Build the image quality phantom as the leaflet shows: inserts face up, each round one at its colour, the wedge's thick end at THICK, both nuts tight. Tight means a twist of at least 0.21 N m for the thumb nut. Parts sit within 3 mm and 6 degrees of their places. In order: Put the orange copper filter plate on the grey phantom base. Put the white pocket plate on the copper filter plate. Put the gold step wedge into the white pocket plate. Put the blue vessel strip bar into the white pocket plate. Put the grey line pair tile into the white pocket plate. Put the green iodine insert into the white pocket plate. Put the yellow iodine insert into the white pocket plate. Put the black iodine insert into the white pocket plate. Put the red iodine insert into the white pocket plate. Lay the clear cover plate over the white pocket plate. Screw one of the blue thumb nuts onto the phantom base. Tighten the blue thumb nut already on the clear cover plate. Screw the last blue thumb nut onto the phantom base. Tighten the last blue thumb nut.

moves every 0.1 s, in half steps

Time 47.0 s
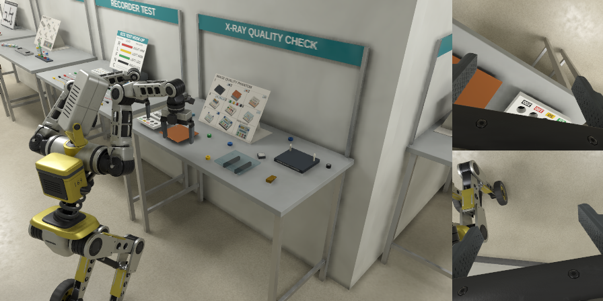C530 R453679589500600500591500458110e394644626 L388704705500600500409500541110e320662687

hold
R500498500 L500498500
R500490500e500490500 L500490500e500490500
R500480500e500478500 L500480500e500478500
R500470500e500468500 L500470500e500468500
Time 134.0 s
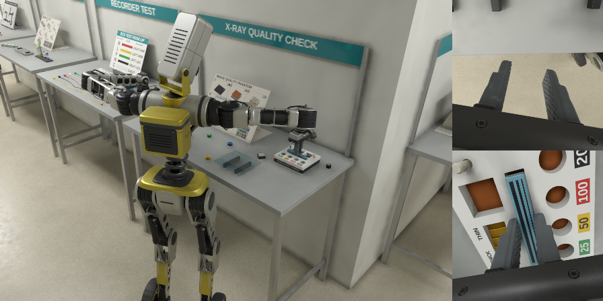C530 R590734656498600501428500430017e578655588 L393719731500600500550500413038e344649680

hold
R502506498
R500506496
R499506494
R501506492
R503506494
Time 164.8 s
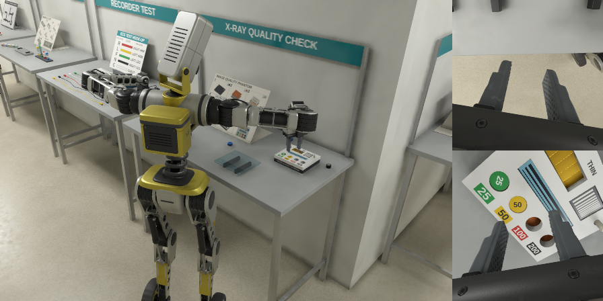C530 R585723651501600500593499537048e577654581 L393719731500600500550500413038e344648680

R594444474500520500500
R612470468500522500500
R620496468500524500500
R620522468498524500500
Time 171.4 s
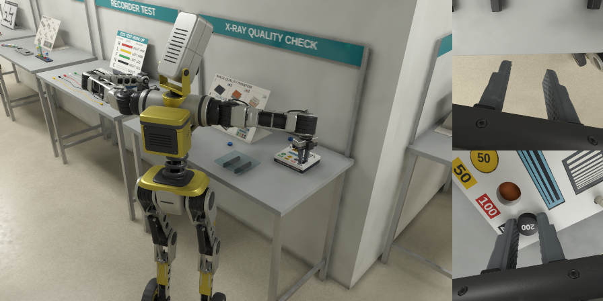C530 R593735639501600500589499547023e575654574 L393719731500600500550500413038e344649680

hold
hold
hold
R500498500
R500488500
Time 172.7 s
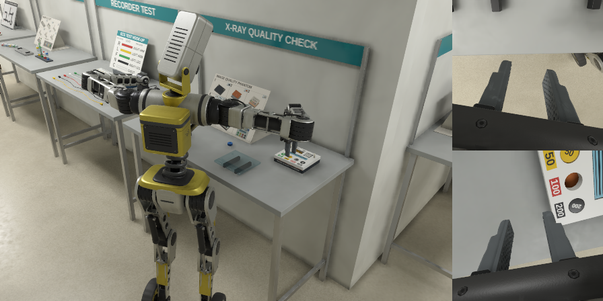C530 R573719629501600501573499569036e568651558 L393719731500600500550500413038e344649680

R446496475498480500500
R471498486500490500500
R490500497500496502500
hold
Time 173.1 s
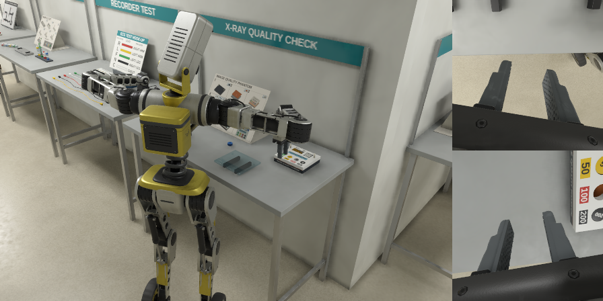C530 R566719626501600501566499575036e565651555 L393719731500600500550500413038e344649680

hold
B499500501
B492500507
B479500518
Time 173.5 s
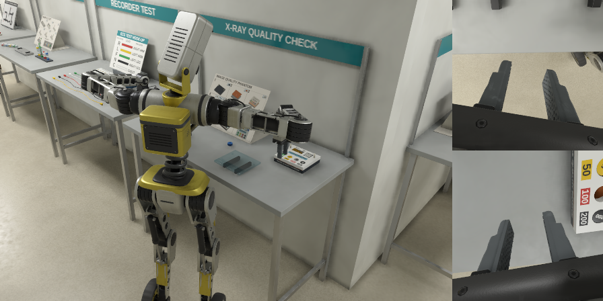C530 R565719626500600500565500576036e565651555 L391719730500600500551500414038e343649678

B464499531
R498498496 L496498494 B452498541
B445498548
R500500500 B442497551
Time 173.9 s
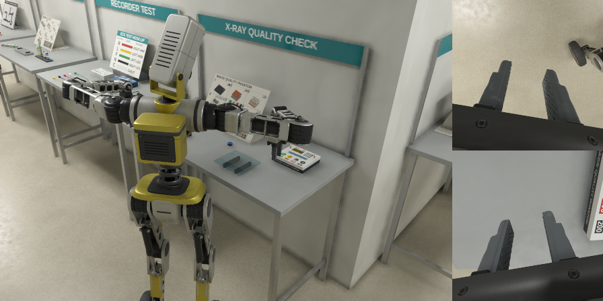C530 R557719621500600500556500583036e566651550 L372719703500600500561500420038e330649646

B444497549
B450498544
B460499536
B472499525
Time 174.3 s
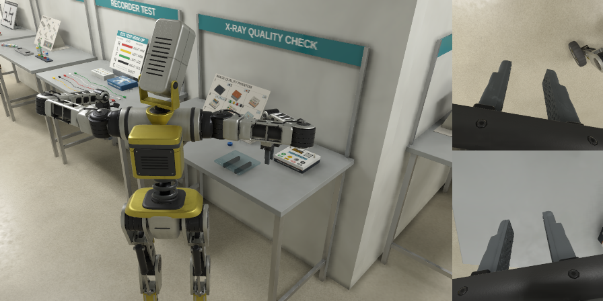C530 R548719613500600501544499590036e567651545 L354719669500600500571500429038e320649607

B487499512
R502502502 L502500504 B501500506
B512500512
L500502504 B520500524
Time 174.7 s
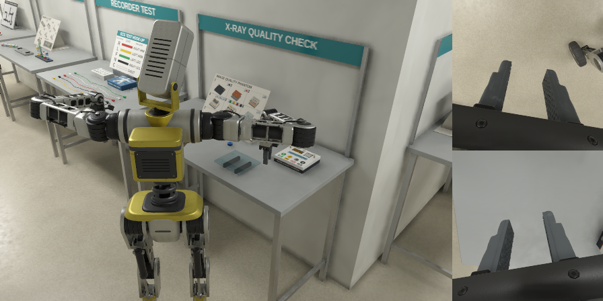C530 R546719616500600501540499592036e567651548 L350719665500600500573500432038e318649602

L498502500 B527501535
B534502545
R498500502 B541502555
B547503562
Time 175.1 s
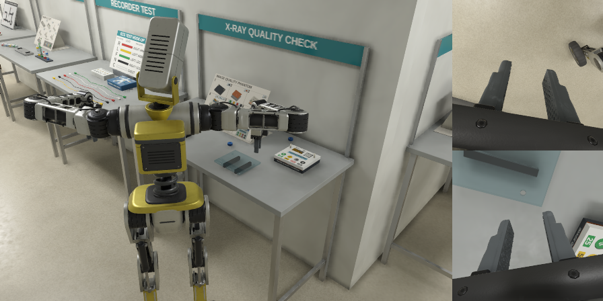C530 R536719645500600501528499596036e566651580 L335719666500600500582500443038e312649599

R498500502 B552503568
R498500502 L498500500 B555504572
B557504575
B558504576
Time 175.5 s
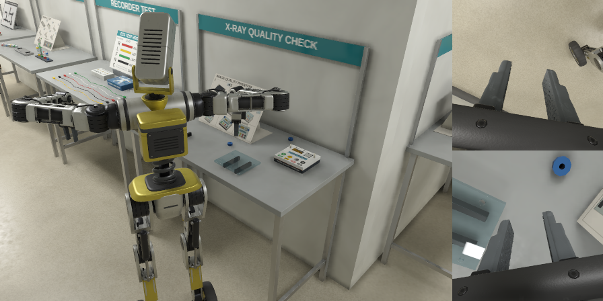C530 R511719688500600500506500600036e554651632 L310719664500600500593500462038e303649594

B557504576
B555504573
B552504569
L500500498 B548503563
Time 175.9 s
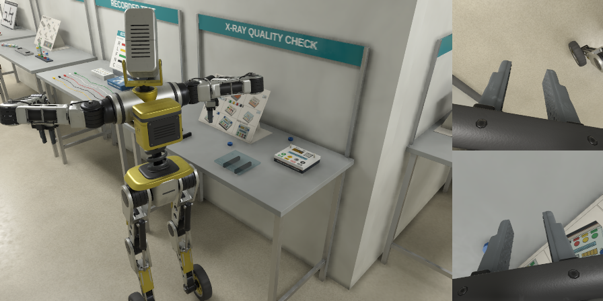C530 R476719725500600500483500599036e531651680 L286719657500600500599500484038e294649586

B542502555
B535502546
L502500500 B528501537
R502498498 B520500526
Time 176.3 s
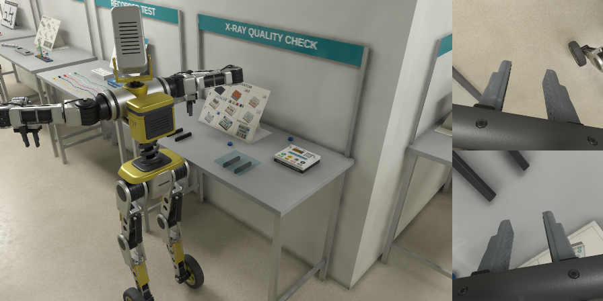C530 R449719745500600500469500595036e510651708 L271719649500600500600500499038e290649581

B511500515
R504500498 L502498502
hold
hold
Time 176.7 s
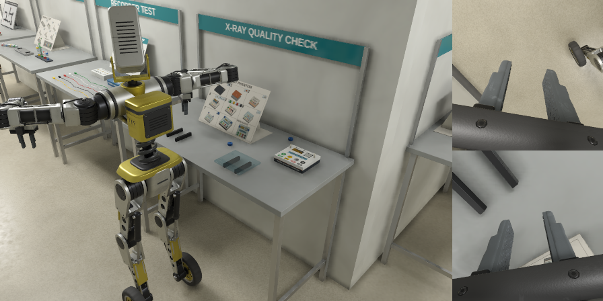C530 R445719747500600500466499594036e506650713 L269719647500600500600500501038e289649580

hold
hold
hold
R491502533498474498512
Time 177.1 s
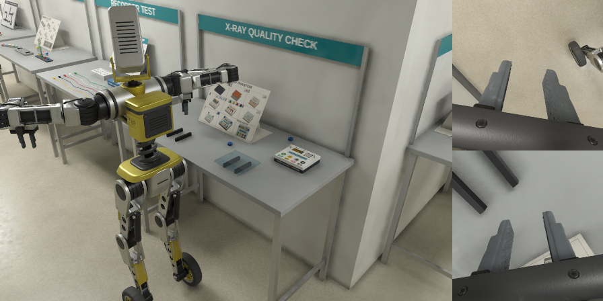C530 R445719747500600501466499594036e507650712 L269719647500600500600500501038e289649580

R480504568496448498500
R480506596492428499500
R490504615492414499500
R504506620492410499500
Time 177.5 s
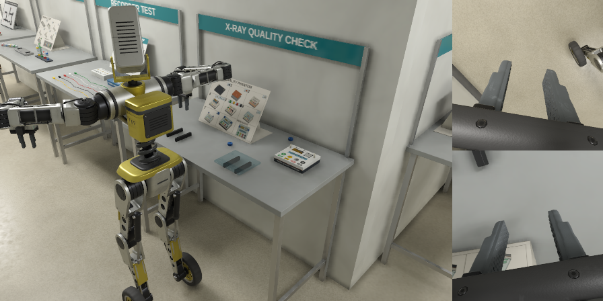C530 R441720767502600495424504565048e497652727 L269719647500600500600500501038e289649580

R518508619492410501500
R536510611490412501500
R549512602490416501500
R562518589490418503500
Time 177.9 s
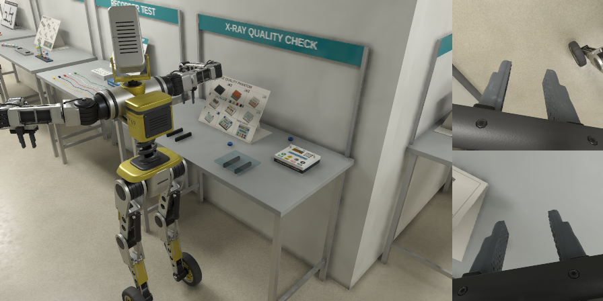C530 R448722792506599489400506503048e484655739 L269719647500600500600500501038e289649580

R573524578490420505500
R576526562490428505500
R568526542492440505500e462508523
R550518524496458502500
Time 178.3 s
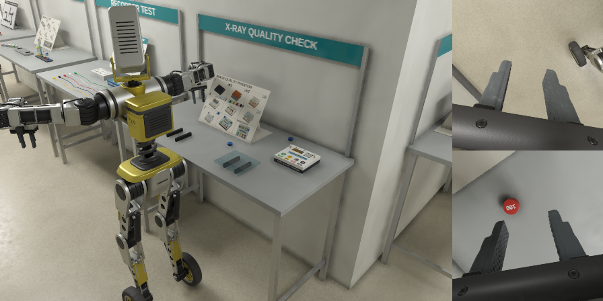C530 R463728805508598485413500451048e474657745 L269719647500600500600500501038e289649580

R525506510
R506502501500496500500
hold
hold
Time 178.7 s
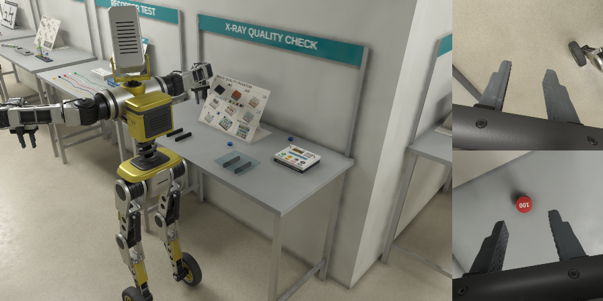C530 R466728807509598485418499443048e473658746 L269719647500600500600500501038e289649580

R509532491
R517560485
R513558489
R504542498
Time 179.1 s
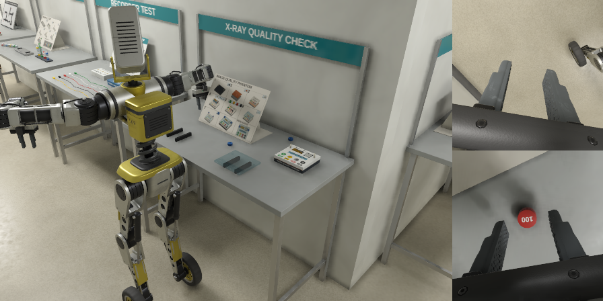C530 R468738805509598485417499444048e473660745 L269719647500600500600500501038e289649580

R498528500
R498518500
R500508500
hold
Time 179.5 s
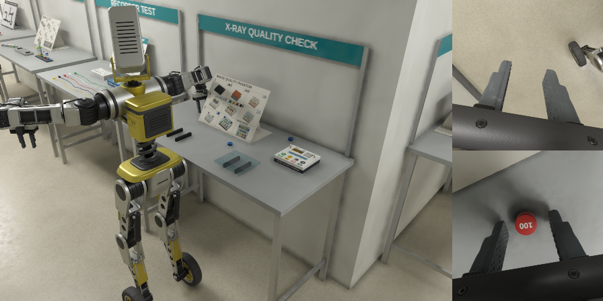C530 R468742805509598485417499444048e471662746 L269719647500600500600500501038e289649580

R500500500
hold
R500500500500500500460
R500500500500500500460
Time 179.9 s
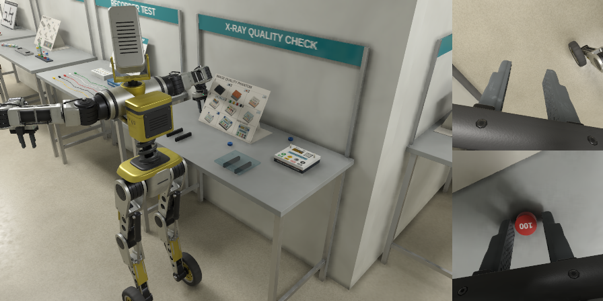C530 R468742805509598485417499444023e471663746 L269719647500600500600500501038e289649580

R500500500500500500467
hold
R500498500
R500488500
R498476498
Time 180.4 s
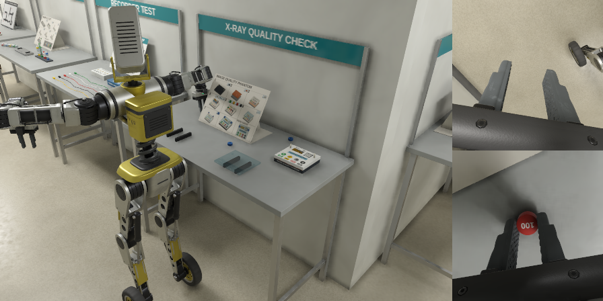C530 R468741805509598485417499444023e472662746 L269719647500600500600500501038e289649580

R483458491
R464444481502500500500
R455438462504500502500
R455436442504500504500
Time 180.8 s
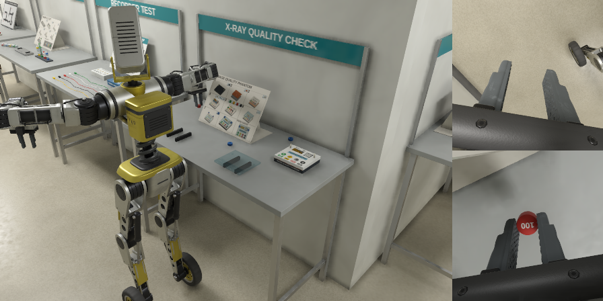C530 R460728798508599488418500443023e480656742 L269719647500600500600500501038e289649580

R461442419504500506500
R470452402504500506500
R481462393504500506500
R490470388504500506500
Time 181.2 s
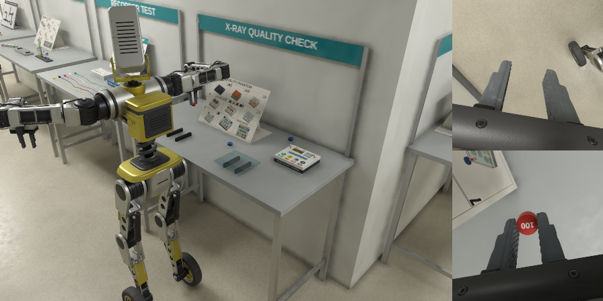C530 R454718777505600493418500443023e496652728 L269719647500600500600500501038e289649580

R504478385503500506500
R514484384502500504500e558494409
R526486387504502504500
R539488392504502506500
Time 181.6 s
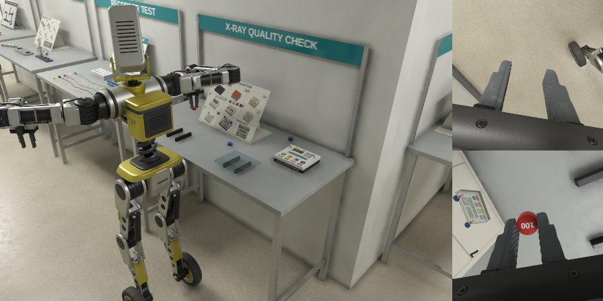C530 R458714752502600498417500444023e509650708 L269719647500600500600500501038e289649580

R545490412502500504500
R543490440502498504500e520494404
R529494469e507500445
R511498489e502500482
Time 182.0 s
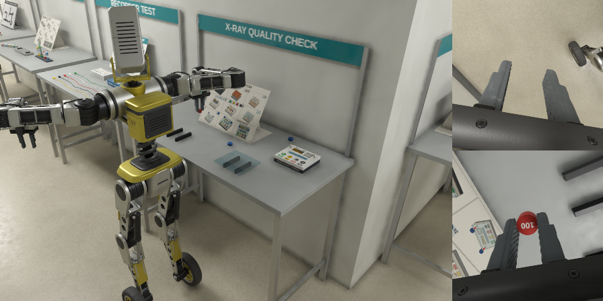C530 R466712741499600500418499443023e514648688 L269719647500600500600500501038e289649580

Re500498500
R500502500
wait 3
R502500500
hold
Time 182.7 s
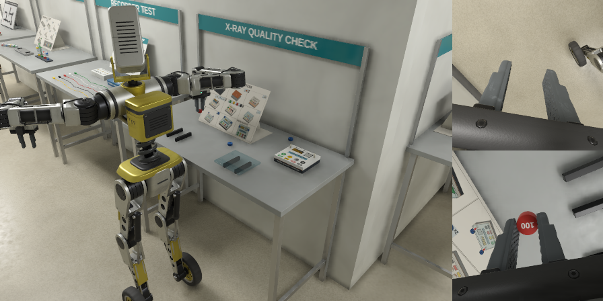C530 R466713741500600500418499443023e514648687 L269719647500600500600500501038e289649580

hold
hold
B498500498
B494500493
B487500484
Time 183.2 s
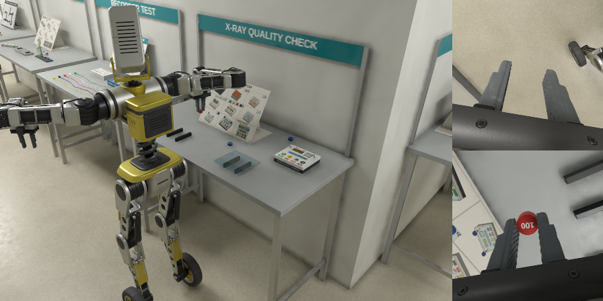C530 R468713739500600500417499444023e515648686 L269719648500600500600500501038e290649580

B478501475
R504500498 L502498500 B470501465
L502498500 B463501457
R502500498500502500500 B457502449
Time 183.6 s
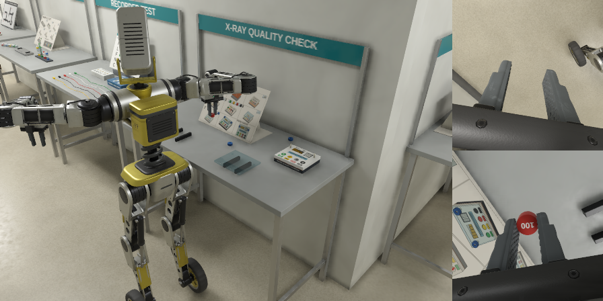C530 R484712726500600500413499451023e528648665 L278719652500600500600500492038e293649584

B451503443
L500500500 B446503436
B442503431
R502500498 B438504427
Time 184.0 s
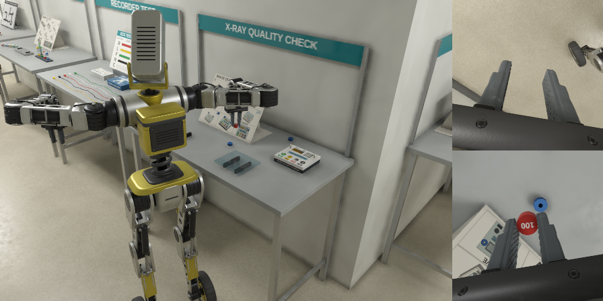C530 R519713688499600500404499472023e548648623 L302719660500600500596500471038e301649589

B436505424
R500498498 L500500498 B434505422
B433505421
B434505421
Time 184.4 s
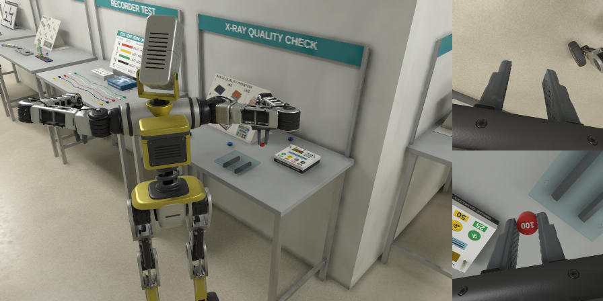C530 R547713637499600500400499495023e559648566 L330719661500600500586500449038e312649593

B435505422
B437505425
B440504429
B444503434
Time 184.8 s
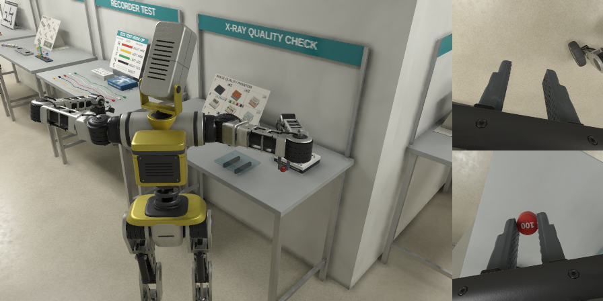C530 R562712582499600500402499519023e557648511 L356719656500600500572500430038e323649594

B449503439
B454502445
R498500502 B460502453
L498500500 B467501461
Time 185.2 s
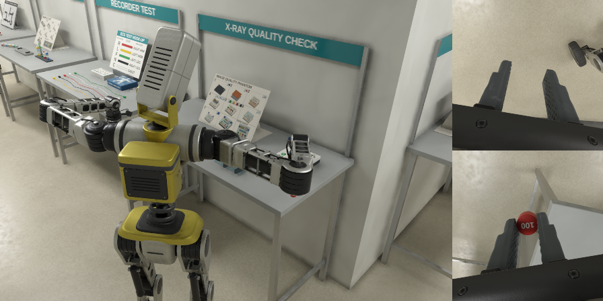C530 R564713540499600500406499535023e548648471 L375719649500600500559500419038e331649593

B475501470
R500500504 B482500479
B490500488
R500500504 L498502500 B498500493
